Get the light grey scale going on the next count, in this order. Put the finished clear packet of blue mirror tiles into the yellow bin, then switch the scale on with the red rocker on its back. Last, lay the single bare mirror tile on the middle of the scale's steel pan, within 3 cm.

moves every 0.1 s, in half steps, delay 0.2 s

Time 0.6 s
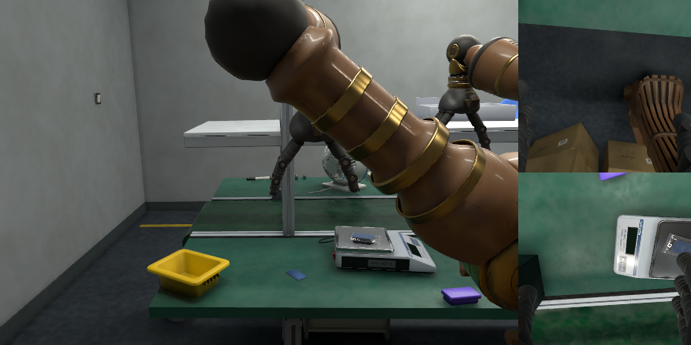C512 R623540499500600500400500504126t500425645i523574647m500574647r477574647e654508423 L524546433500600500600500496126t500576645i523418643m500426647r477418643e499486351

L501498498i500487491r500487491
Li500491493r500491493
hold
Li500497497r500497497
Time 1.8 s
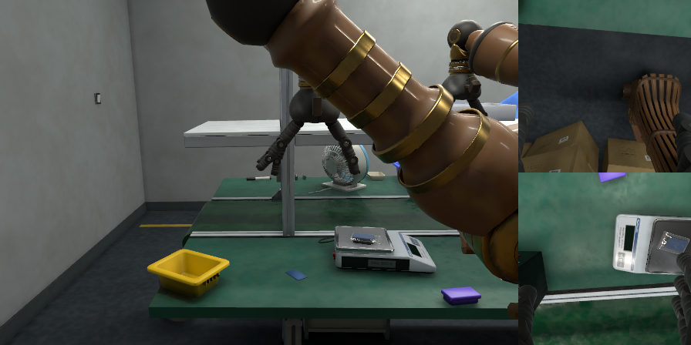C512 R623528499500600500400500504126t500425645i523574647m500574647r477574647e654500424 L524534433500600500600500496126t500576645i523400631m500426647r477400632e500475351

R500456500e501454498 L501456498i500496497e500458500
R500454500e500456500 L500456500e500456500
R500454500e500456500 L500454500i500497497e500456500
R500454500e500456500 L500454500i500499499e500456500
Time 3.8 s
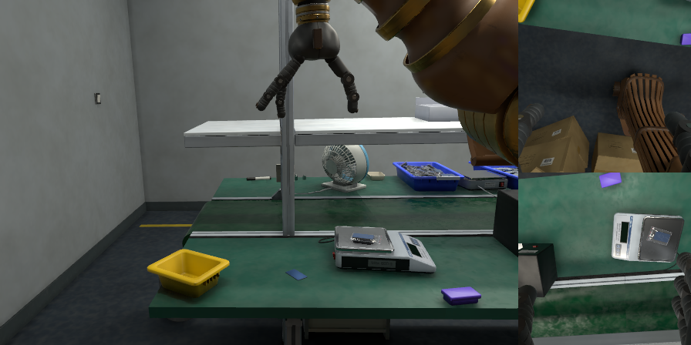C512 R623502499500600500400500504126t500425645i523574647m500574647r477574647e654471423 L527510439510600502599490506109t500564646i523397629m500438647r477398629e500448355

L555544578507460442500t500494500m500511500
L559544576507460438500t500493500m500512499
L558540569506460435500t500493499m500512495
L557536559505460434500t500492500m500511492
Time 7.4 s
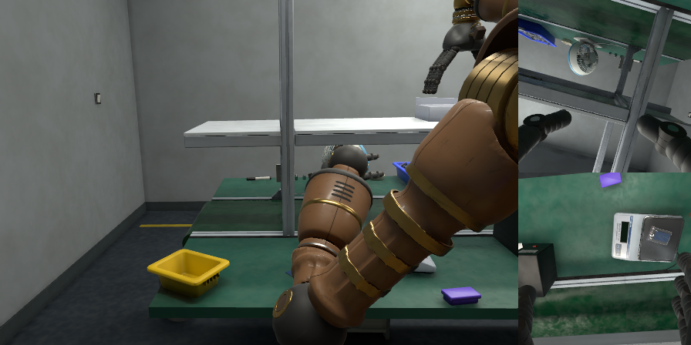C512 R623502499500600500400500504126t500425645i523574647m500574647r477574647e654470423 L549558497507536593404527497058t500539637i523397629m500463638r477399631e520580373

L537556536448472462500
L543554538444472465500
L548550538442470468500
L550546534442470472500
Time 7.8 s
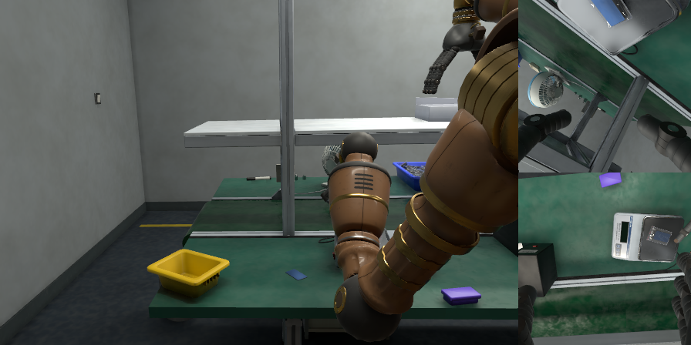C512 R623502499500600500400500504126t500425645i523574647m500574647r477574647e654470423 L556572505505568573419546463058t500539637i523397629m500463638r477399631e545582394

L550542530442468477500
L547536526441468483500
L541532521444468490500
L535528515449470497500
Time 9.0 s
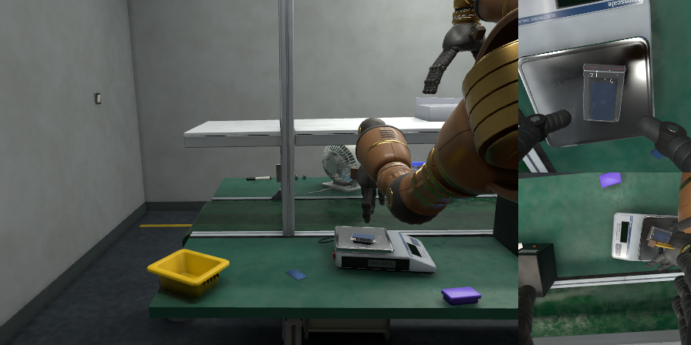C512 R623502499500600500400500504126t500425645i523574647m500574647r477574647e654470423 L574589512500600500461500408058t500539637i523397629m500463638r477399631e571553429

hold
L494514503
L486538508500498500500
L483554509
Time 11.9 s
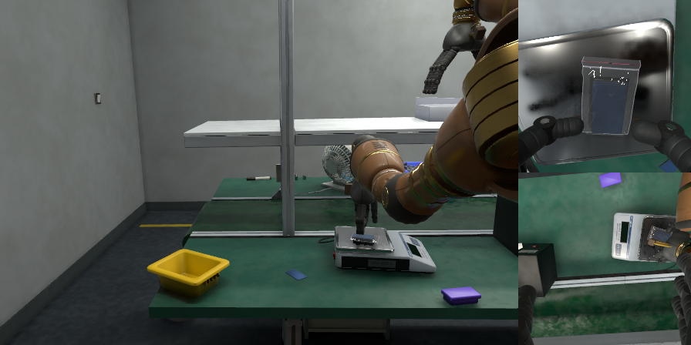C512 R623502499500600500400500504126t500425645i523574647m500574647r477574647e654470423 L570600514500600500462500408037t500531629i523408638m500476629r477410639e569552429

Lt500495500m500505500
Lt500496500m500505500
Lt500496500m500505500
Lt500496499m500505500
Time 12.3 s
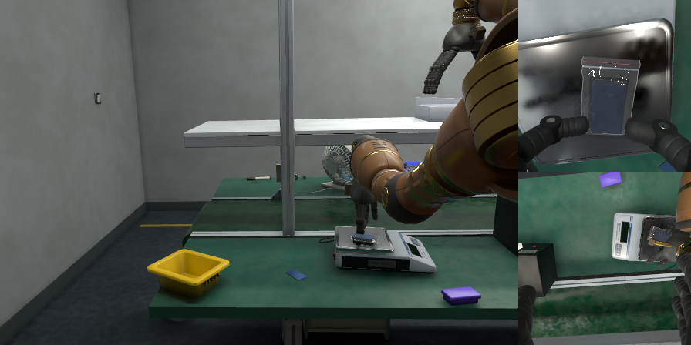C512 R623502499500600500400500504126t500425645i523574647m500574647r477574647e654470423 L570600514500600500462500408027t500525629i523400631m500481630r477399631e569552429

Lt500496499m500505500
Lt500496499m500505500
Lt500496500m500505500
Lt500496500m500505500
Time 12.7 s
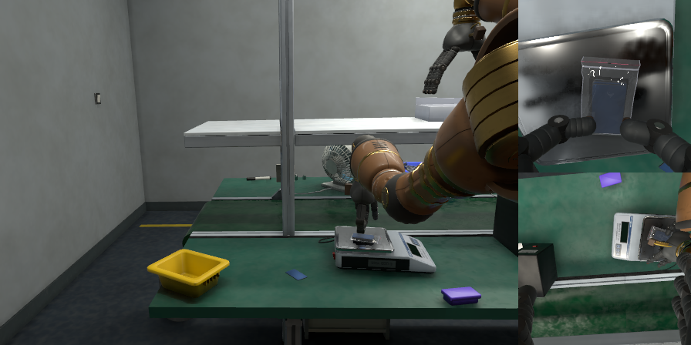C512 R623502499500600500400500504126t500425645i523574647m500574647r477574647e654470423 L570600514500600500462500408017t500521629i523399631m500487631r477399630e569552429

Lt500495500m500505500
Lt500495500m500505500
Lt500495500m500505500
Lt500495500m500503500
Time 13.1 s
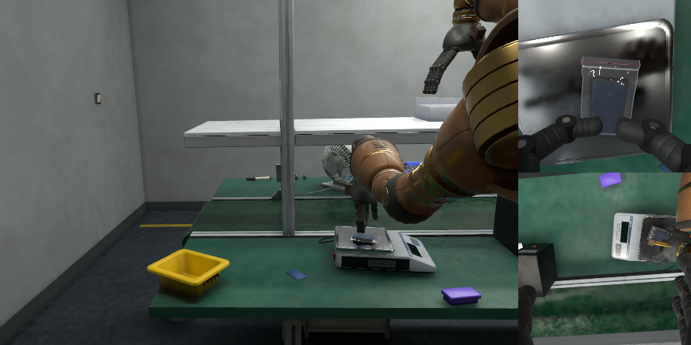C512 R623502499500600500400500504126t500425645i523574647m500574647r477574647e654470423 L570600514500600500462500408007t500517629i523399631m500492631r477399630e569552429

Lt500503500m500490500r500498498
Lt500512500m500480500
L500500500t500521500m500473501
L500502500t500522506m500475508
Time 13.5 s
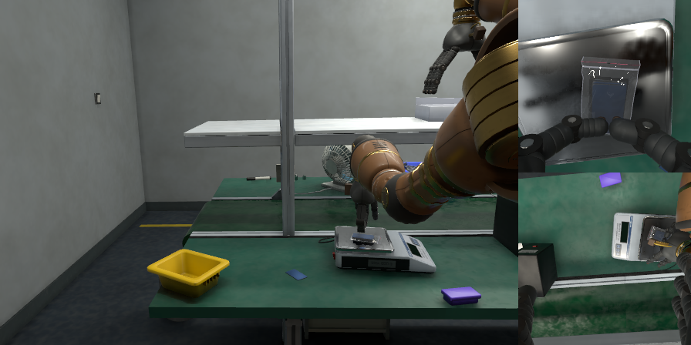C512 R623502499500600500400500504126t500425645i523574647m500574647r477574647e654470423 L570600514500600500462500408006t500514630i523399631m500491631r477399630e569552429

Lt500517506
L499502497
L499504497t500505503m500497501
L500504500
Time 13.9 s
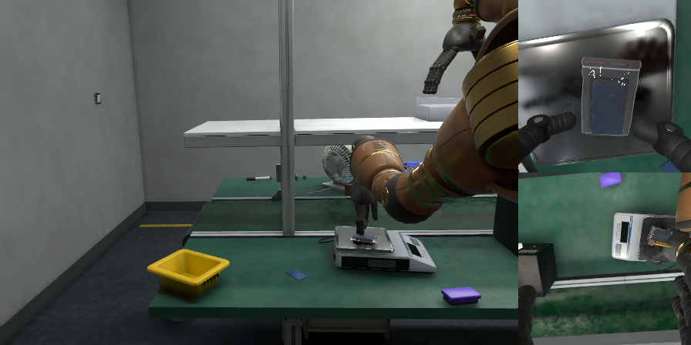C512 R623502499500600500400500504126t500425645i523574647m500574647r477574647e654470423 L570601514500600500462500408055t500536634i523399631m500464638r477399631e569553429

L500504500
hold
L498504499
L498504499
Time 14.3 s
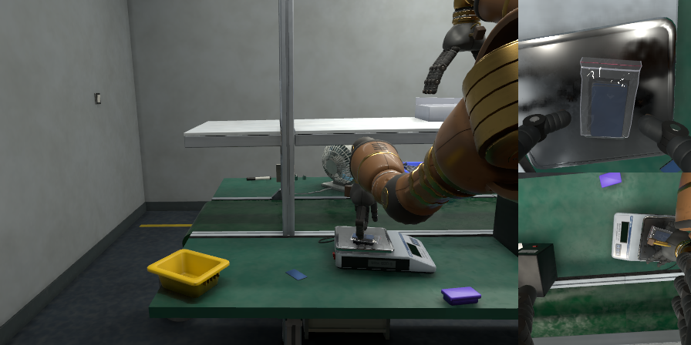C512 R623502499500600500400500504126t500425645i523574647m500574647r477574647e654470423 L570602514500600500462500408060t500539637i523399631m500462638r477399631e569553429

L500506500
L500506500
L500506500
L501506498
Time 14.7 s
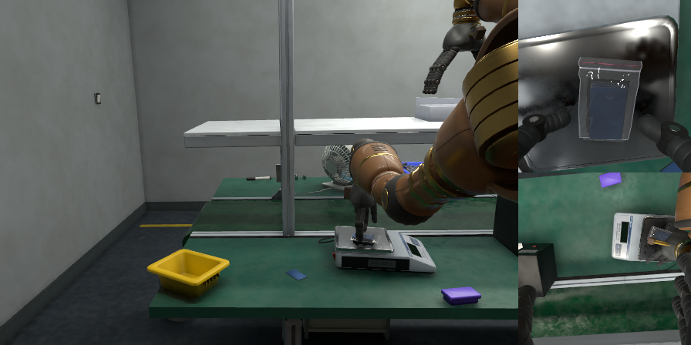C512 R623502499500600500400500504126t500425645i523574647m500574647r477574647e654470423 L570603514500600500462500408059t500539637i523399631m500462638r477399631e569553429

L501504498
L500502500
hold
hold
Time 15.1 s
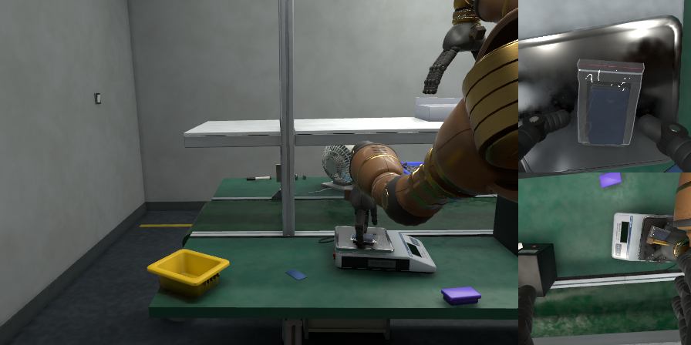C512 R623502499500600500400500504126t500425645i523574647m500574647r477574647e654470423 L570605514500600500462500408059t500539637i523399631m500462638r477399631e569553429

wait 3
L499498497
hold
hold
L500502500t500499499m500502498r500498498
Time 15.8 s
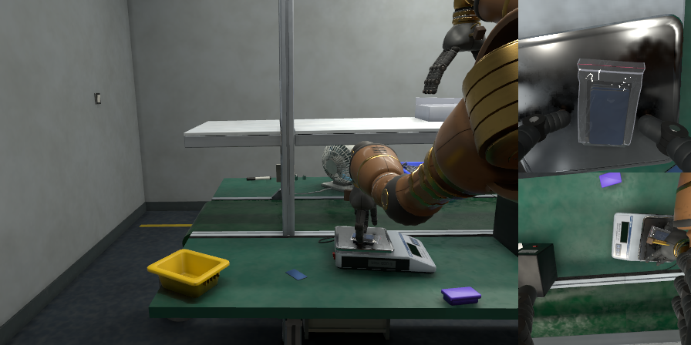C512 R623502499500600500400500504126t500425645i523574647m500574647r477574647e654470423 L570605514500600500462500408059t500539637i523399631m500462638r477399631e569553429

L500506500t500495494m500505494
L500506500t500495492m500505493
L501506498t500496494m500504495r500498498
Lm500504498
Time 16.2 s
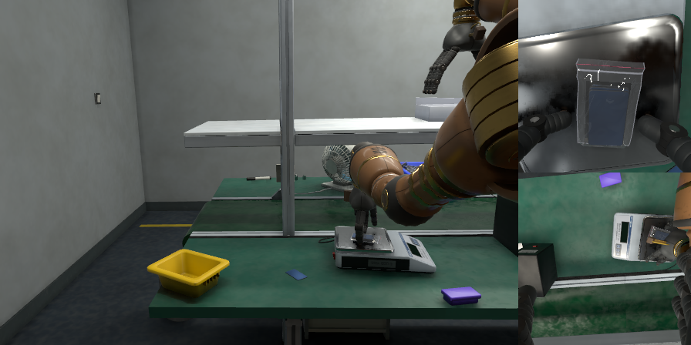C512 R623502499500600500400500504126t500425645i523574647m500574647r477574647e654470423 L570606514500600500462500408053t500537634i523399631m500466634r477399631e569553429

Lt500499499m500504499
L500496500t500499500
Lt500498500m500506499
L500496500t500497501m500505500
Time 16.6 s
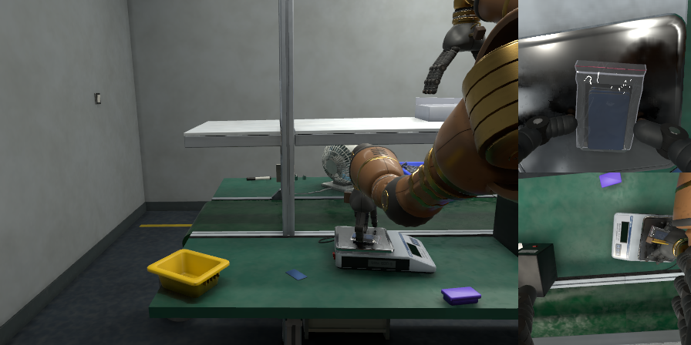C512 R623502499500600500400500504126t500425645i523574647m500574647r477574647e654470423 L570606514500600500462500408045t500533628i523399631m500470631r477400631e569554429

L500494500t500500502m500501500
L500488500t500498501i500501500m500504498r500500499
L500482500t500498500i500503502r500503502
L501474498t500497498i500504503m500505498r500504503
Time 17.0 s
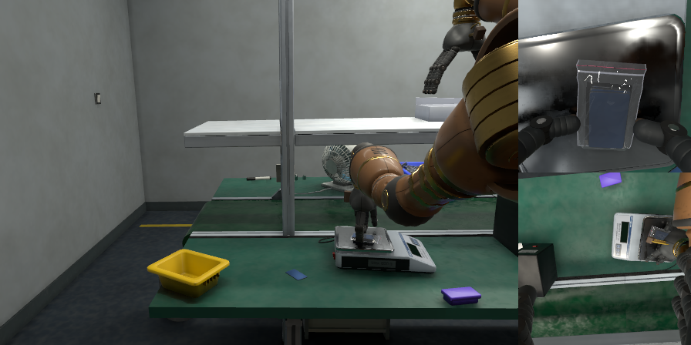C512 R623502499500600500400500504126t500425645i523574647m500574647r477574647e654470423 L570605514500600500462500408044t500534630i523399631m500472631r477400631e569553429

L501468498i500502502r500502502
L500478500m500504499
L500492500i500499499r500499499
hold
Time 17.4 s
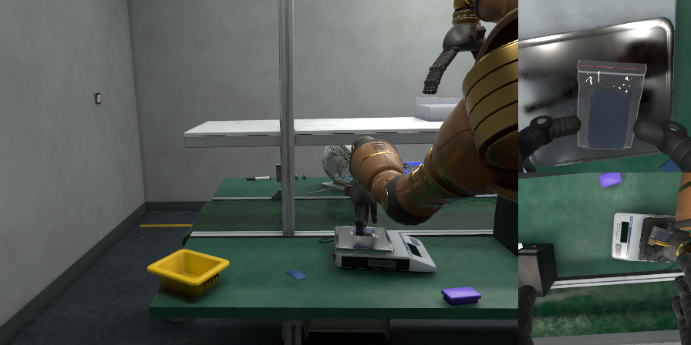C512 R623502499500600500400500504126t500425645i523574647m500574647r477574647e654470423 L570600514500600500462500408044t500534630i523407637m500472631r477407637e569553429

hold
L468498491501488503500i500503502
L434496484503476506500
L407498478504468509500i500504503
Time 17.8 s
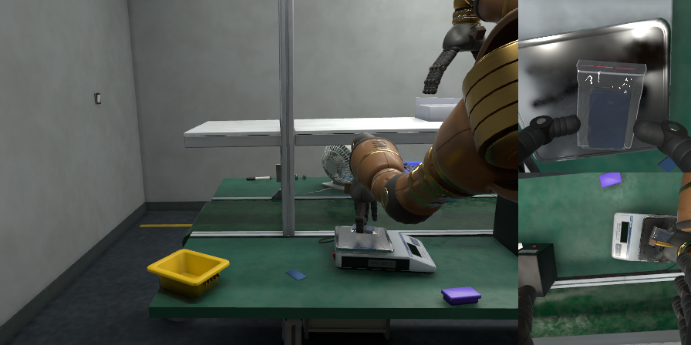C512 R623502499500600500400500504126t500425645i523574647m500574647r477574647e654470423 L570599514499600500463500407044t500534630i523406636m500472631r477410639e567554429

L390498476505462512500
L382496474506460515500
L384496474506458515500i500500499
L384498474508458514500
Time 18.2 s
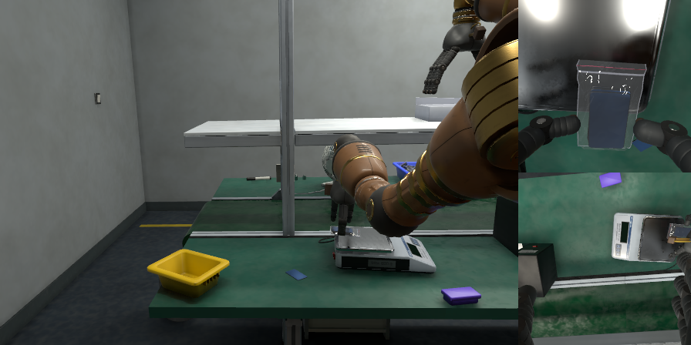C512 R623502499500600500400500504126t500425645i523574647m500574647r477574647e654470423 L547599510491600502488501401044t500534630i523410639m500472631r477410639e555559424

L382496474509460512500i500500499
L380496473509460512500i500503502
L382496474511460513500
L384498474513460514500
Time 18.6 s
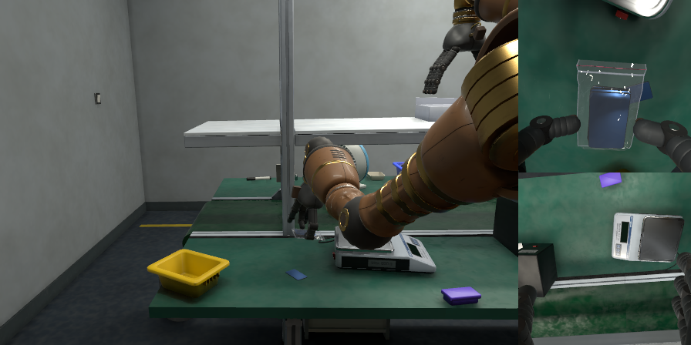C512 R623502499500600500400500504126t500425645i523574647m500574647r477574647e654470423 L521598504481598504520508402044t500534630i523410639m500472631r477410639e541561418

L384496474514460512500
L383496472517460511500
L382496474517460511500
L382498474517462511500
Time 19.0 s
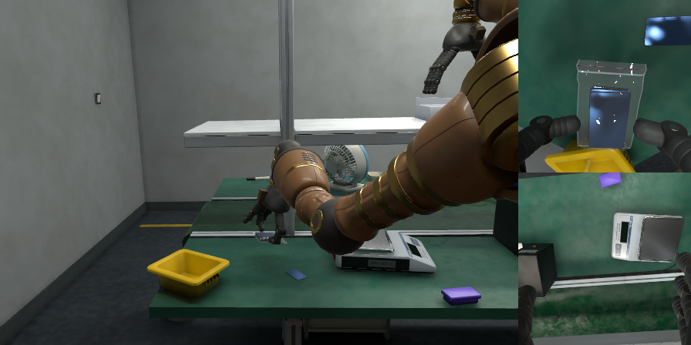C512 R623502499500600500400500504126t500425645i523574647m500574647r477574647e654470423 L495598499470595506547521414044t500534630i523413641m500472631r477410639e528560412

L382496474518462512500
L382498474520462513500
L384496474521464512500
L390496476520466509500
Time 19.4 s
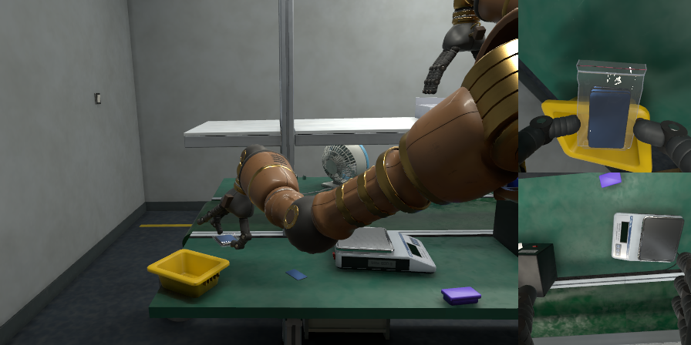C512 R623502499500600500400500504126t500425645i523574647m500574647r477574647e654470423 L468597494460591508568536436044t500534630i523414641m500472631r477410639e517555408

L399498476520468509500
L426508482516476509500
L453514490510486506500
L480510496
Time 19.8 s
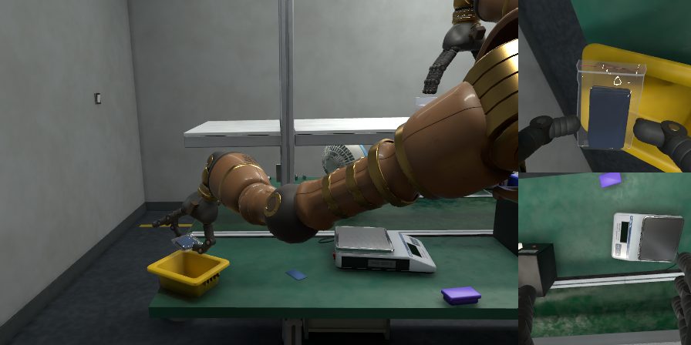C512 R623502499500600500400500504126t500425645i523574647m500574647r477574647e654470423 L444597489452587510579548461044t500534630i523414641m500472631r477410639e511550406

hold
hold
hold
L520510484497494498500
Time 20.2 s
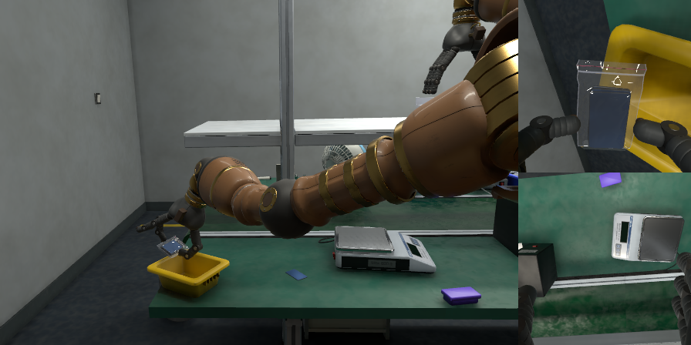C512 R623502499500600500400500504126t500425645i523574647m500574647r477574647e654470423 L440599488450586511579550466044t500534630i523414641m500472631r477410639e511549406

L535526469495488497500
L527550476495490497500
L512566491
L503560499
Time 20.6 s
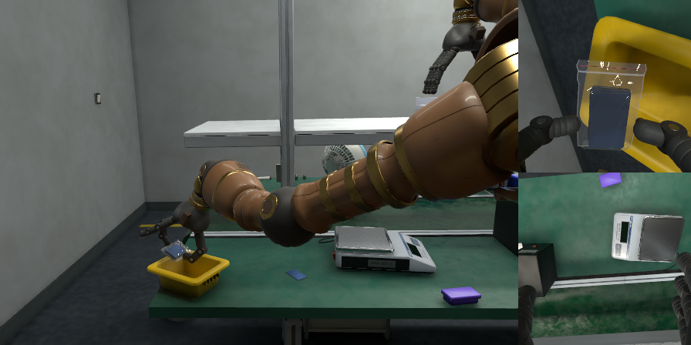C512 R623502499500600500400500504126t500425645i523574647m500574647r477574647e654470423 L444604484450587506581549469044t500534630i523414641m500472631r477410639e512554403

L500542500
L500520500
hold
L501498498
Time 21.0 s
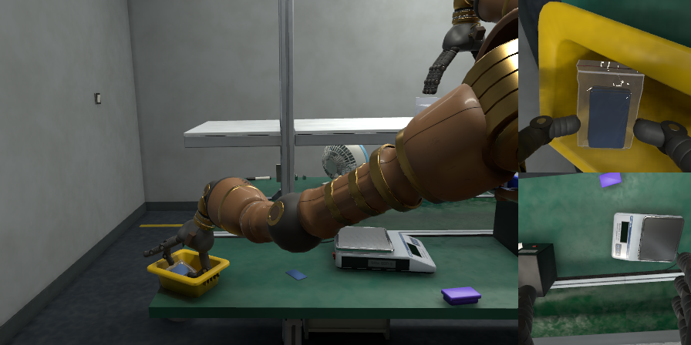C512 R623503499500600500400500504126t500425645i523574647m500574647r477574647e654470423 L445615483451587505582548469044t500534630i523414641m500472631r477410639e514555405

Lt500496499m500505499
Lm500504499
Lt500494501i500484488m500504501r500487490
Lt500495501m500504501
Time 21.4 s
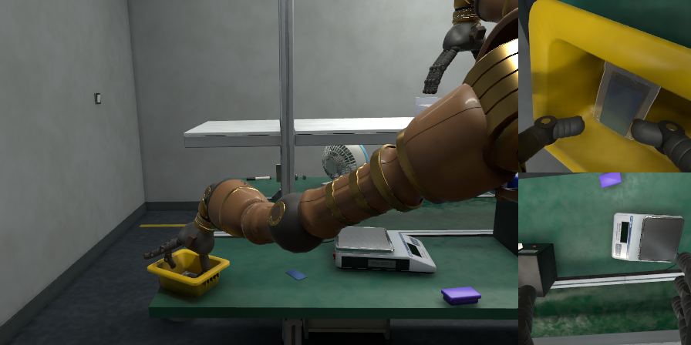C512 R623502499500600500400500504126t500425645i523574647m500574647r477574647e654470423 L445615483451587505582548469036t500530628i523414641m500477630r477410639e514555405

Lt500495500m500504501
L500492500t500504500m500491501r500494494
L500466500t500510503m500483505
L504438500501498498500t500512505r500497497
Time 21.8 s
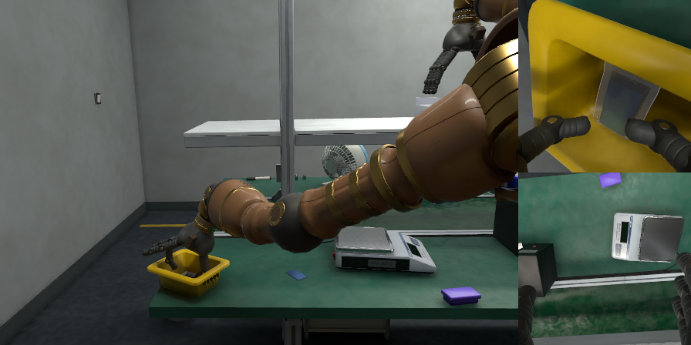C512 R623502499500600500400500504126t500425645i523574647m500574647r477574647e654470423 L445615483451587505582548469026t500525629i523399630m500481630r477400631e514555405

L520420502505492496500
L542424507509482491500
L574462516513468484500t500502501
L599500523517456477500
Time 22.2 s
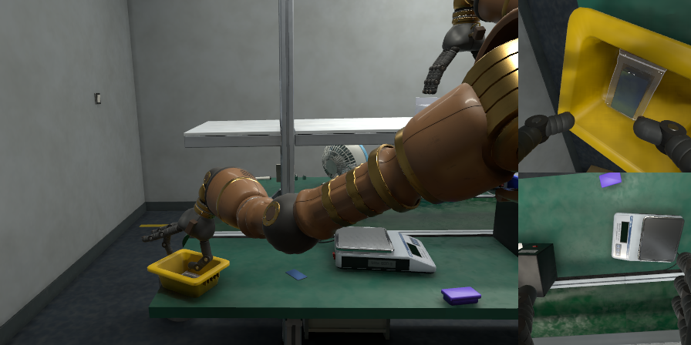C512 R623502499500600500400500504126t500425645i523574647m500574647r477574647e654470423 L448602484453588505584547474054t500536633i523398629m500465635r477400632e511554402

L612518525516450475500r500496496
L612518525515448476500
L610518524514448476500
L608516523513446477500
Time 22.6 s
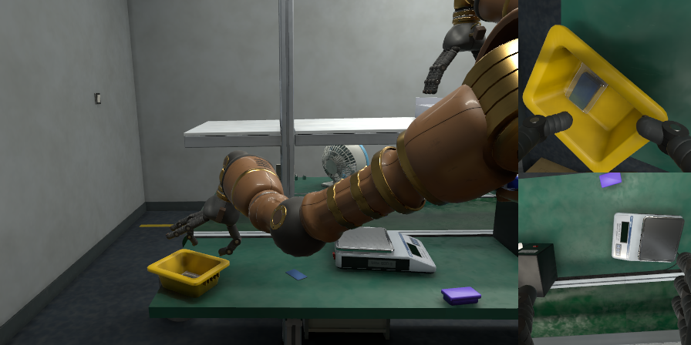C512 R623502499500600500400500504126t500425645i523574647m500574647r477574647e654470423 L470601488466594503594533510056t500537635i523398629m500464635r477400631e518558406

L610516524510446478500
L611518523506446476500
L610518524504446477500
L610518524503446479500
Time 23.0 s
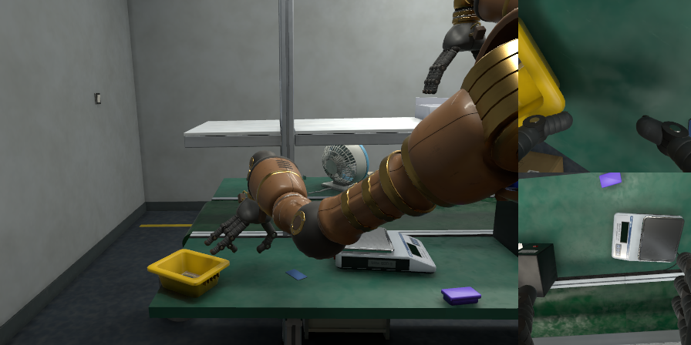C512 R623502499500600500400500504126t500425645i523574647m500574647r477574647e654470423 L495605493482598501586515549055t500537634i523398629m500464635r477400631e528561411

L608516523500446479500
L608518523498446478500
L604516523497448480500
L592514519496454482500
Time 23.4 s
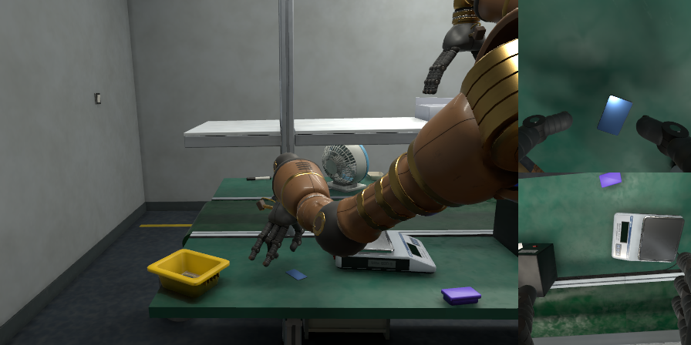C512 R623502499500600500400500504126t500425645i523574647m500574647r477574647e654470423 L520609498499600498560502580055t500537634i523398629m500464635r477400631e538561417

L570510514496466486500
L545506509498476492500
L522504505498488495500
hold
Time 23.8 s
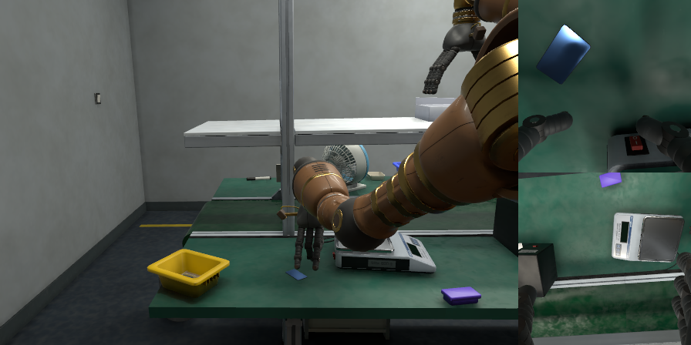C512 R623502499500600500400500504126t500425645i523574647m500574647r477574647e654470423 L538612502512599496532500595055t500537634i523398629m500464635r477400631e545561420

hold
hold
hold
L510502483
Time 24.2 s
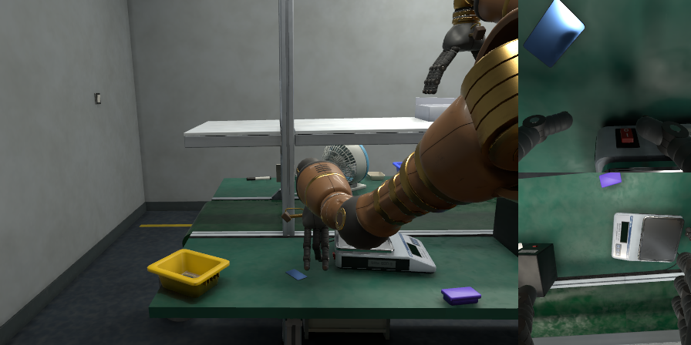C512 R623502499500600500400500504126t500425645i523574647m500574647r477574647e654470423 L540613502513599496529500596055t500537634i523398629m500464635r477400631e545561420

L520504468
L523502476
L521498491
L514500499
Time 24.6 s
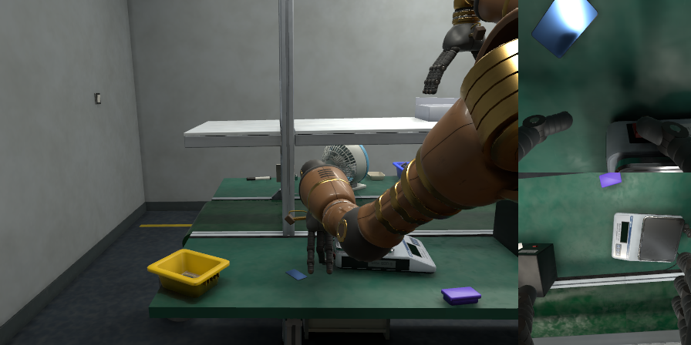C512 R623502499500600500400500504126t500425645i523574647m500574647r477574647e654470423 L543614498513599496529500596055t500537634i523398629m500464635r477400631e546566415

L504502500
L489500503
L475496509
L471490518
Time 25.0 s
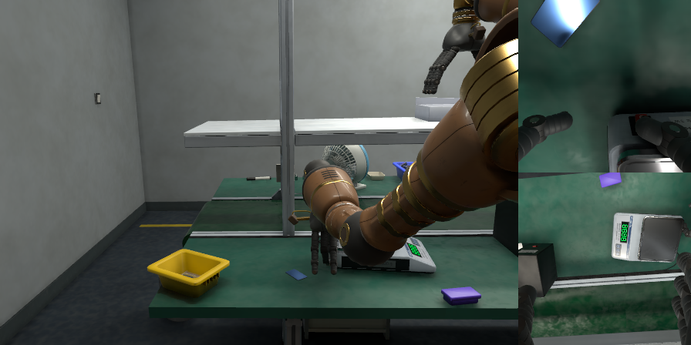C512 R623502499500600500400500504126t500425645i523574647m500574647r477574647e654470423 L543614498513599496529500596055t500537634i523398629m500464635r477400631e546566416

L478488520
L489490512
hold
hold
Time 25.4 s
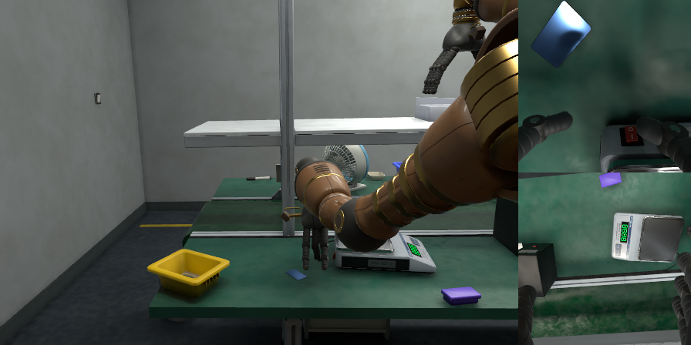C512 R623502499500600500400500504126t500425645i523574647m500574647r477574647e654470423 L539612502514599496529500596055t500537634i523398629m500464635r477400631e544561420

hold
L485500494503518504500t500498497m500504495r500497498
L468500487506538506500t500495495m500505495
L458502481507554508500m500505496
L451502477509564509500m500504499
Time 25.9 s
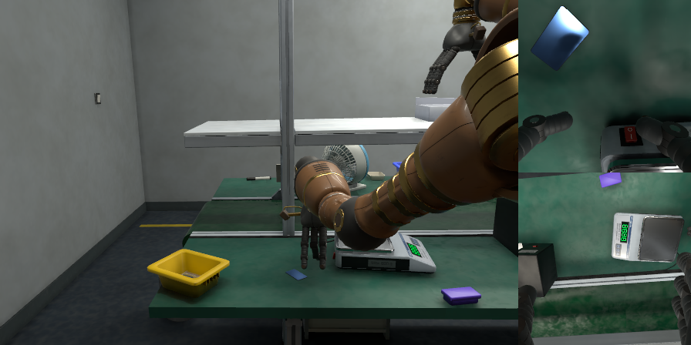C512 R623502499500600500400500504126t500425645i523574647m500574647r477574647e654470423 L537612501511599496538499592052t500536633i523398629m500467633r477399631e543562418

L449502476508564511500
L454502479506560510500t500499500
L466502483502548508500t500498500
L475502488502534505500t500501502i500500501m500503499r500501501
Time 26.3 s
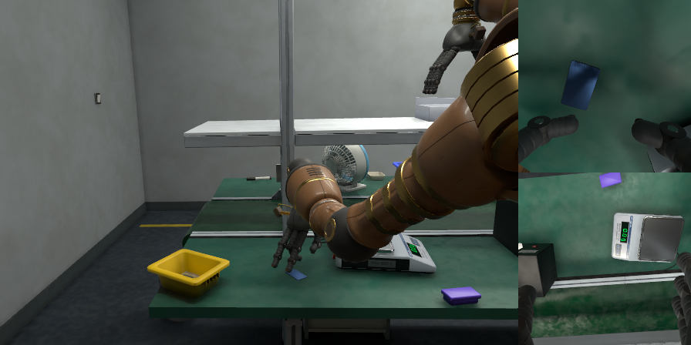C512 R623502499500600500400500504126t500425645i523574647m500574647r477574647e654470423 L526612497503600499576499565043t500532629i523398629m500471631r477397629e538565413

L487498495501518503500t500499500m500500499r500499500
Lt500499500m500499500
hold
Lm500499501
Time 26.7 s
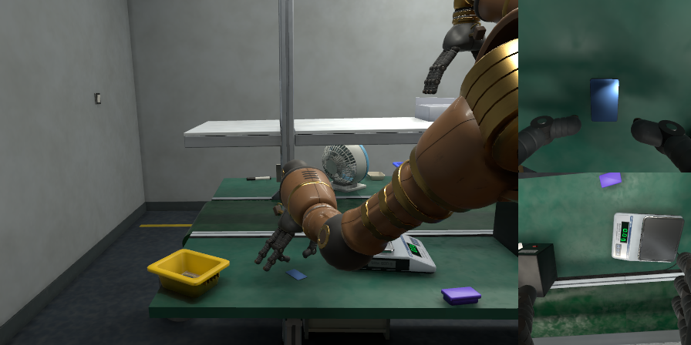C512 R623502499500600500400500504126t500425645i523574647m500574647r477574647e654470423 L521613495499600500588501547042t500532629i523398629m500473630r477397629e536566411

L501504498500498500500i500499499
L501520498500494500500
L500536500500490500500
L500540500500490500500
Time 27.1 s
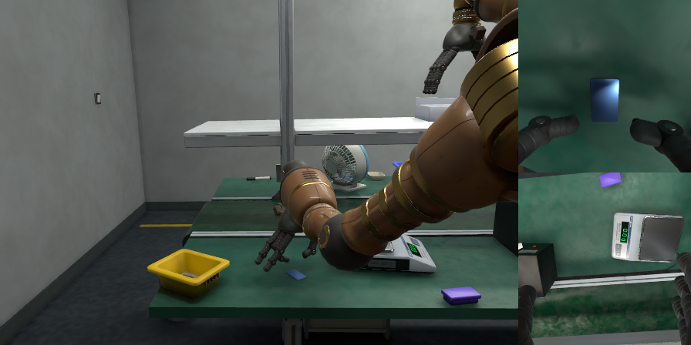C512 R623502499500600500400500504126t500425645i523574647m500574647r477574647e654470423 L521615494499600500587501549042t500531629i523397629m500471631r477398630e536566411

L500536500500494500500
L500528500
L500520500502498501500
L501510498r500499499
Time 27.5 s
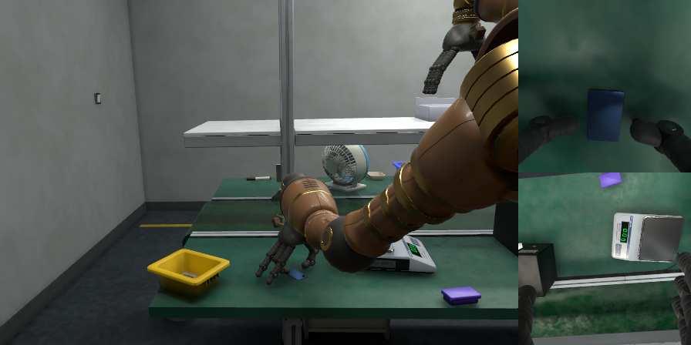C512 R623502499500600500400500504126t500425645i523574647m500574647r477574647e654470423 L521623495499600499585501553042t500531629i523397629m500471631r477398630e537567411

L501502498
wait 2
Lt500494500m500505500r500499499
hold
Lm500505500
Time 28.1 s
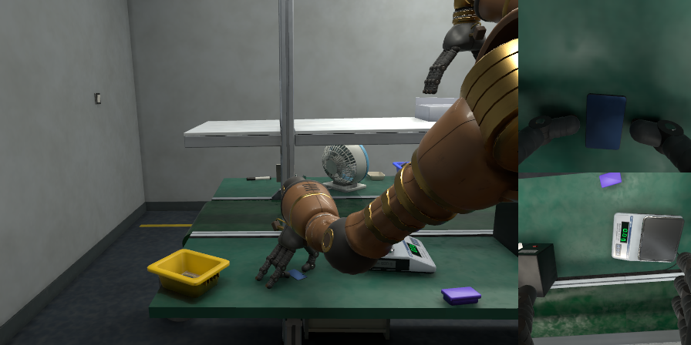C512 R623502499500600500400500504126t500425645i523574647m500574647r477574647e654470423 L521624495499600500584501554041t500530629i523397629m500471631r477398630e537568410

Lm500505500
Lt500498500m500505500
Lt500503500m500505500
Lm500505500
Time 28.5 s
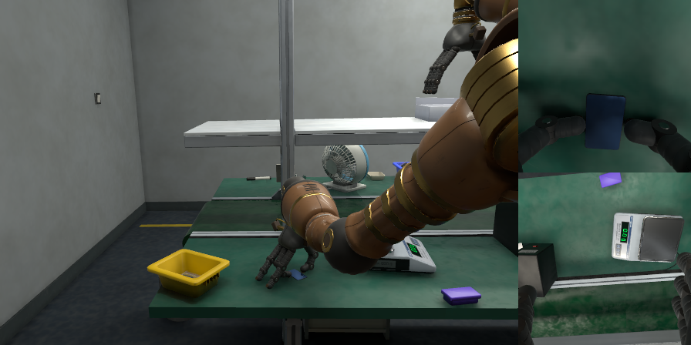C512 R623502499500600500400500504126t500425645i523574647m500574647r477574647e654470423 L521624495499600500584501554030t500525629i523397629m500478630r477399631e537568410

Lm500505500
Lm500505500
Lt500498500m500501500
Lt500496500i500502502m500502499r500500499
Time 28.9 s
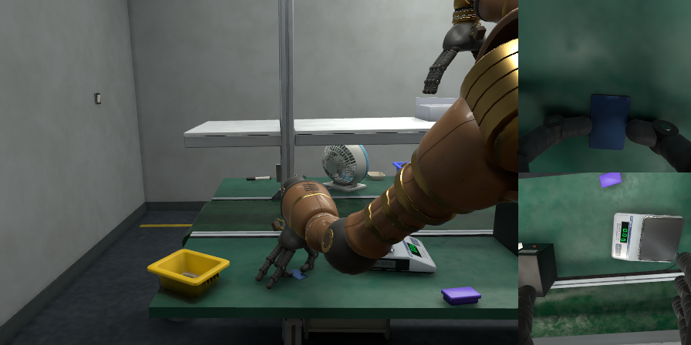C512 R623502499500600500400500504126t500425645i523574647m500574647r477574647e654470423 L521624494499600500584501554027t500527628i523397629m500483630r477399631e537568410

Lt500494499i500506505m500504498r500503503
L500498500r500505504
L500492500t500494499i500506505m500506497r500506504
L500486500i500506505r500506504
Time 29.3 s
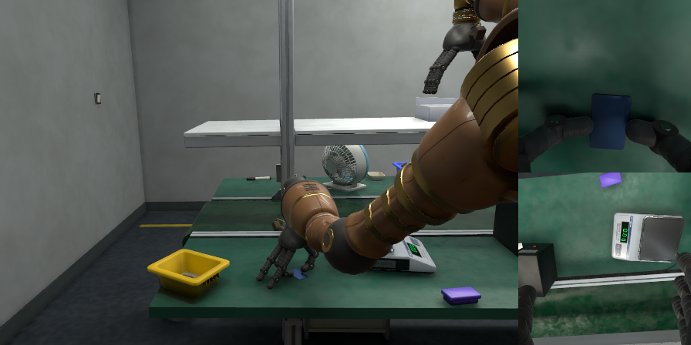C512 R623502499500600500400500504126t500425645i523574647m500574647r477574647e654470423 L521624495499600500584501554026t500526629i523401632m500482631r477402633e537568410

L500482500i500506505r500507505
L500476500t500495498i500507505r500507504
L500468500i500504503r500507504
L498472499i500501501r500506504
